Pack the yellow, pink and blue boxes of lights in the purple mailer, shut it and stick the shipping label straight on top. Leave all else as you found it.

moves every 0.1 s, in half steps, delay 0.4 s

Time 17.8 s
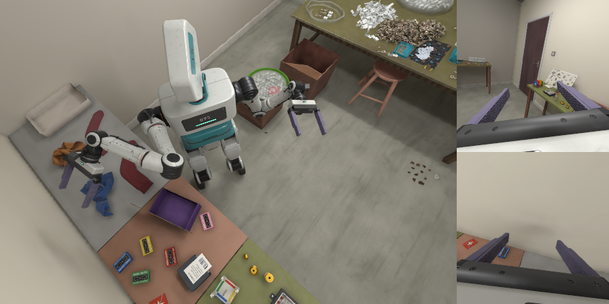C564 R323714310448550430418496557128e429698333 L576732378515507401406469484128e523788460

R502500498 B500500484
L502500502 B500500493
R502500498
L500500502
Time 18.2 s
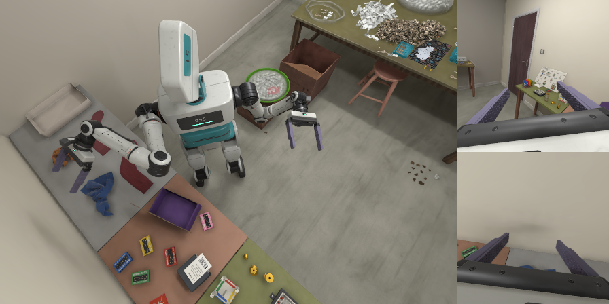C564 R309714326440550437426496567128e416698335 L568732362503507400405469495128e526788449

hold
hold
hold
R504518475497492505460 L488504492508508497475
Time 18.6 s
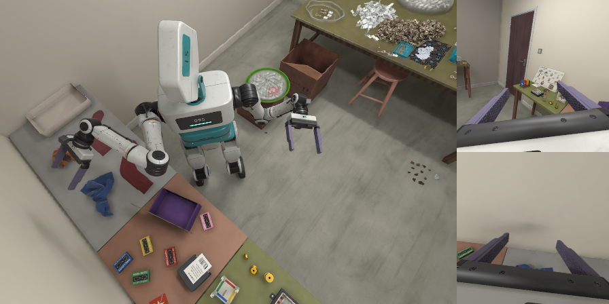C564 R307714328439550439428495569128e414698336 L567732360501507400405469497128e527788446

R507538450496484511460 L473510484515516493500
R510552429495480515460 L459514477519522493500
R512560419491476518500 L450514472521526490500
R514564416491474518500 L440516470523528490500
R516564416491474518462 L434516469521530490500
